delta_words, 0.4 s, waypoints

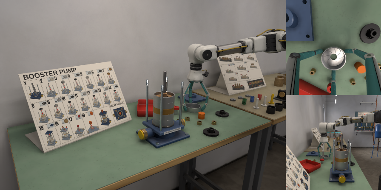R 269 439 1159, 0 100 0, 5 0 -100, 88, tips 0 -50 199, 44 25 199, -43 26 199. Camera 458, 0 31 95, 100 -1 0

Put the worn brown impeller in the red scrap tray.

R left 5 up 57 near 6 close 6t500506500i495497500m505497500
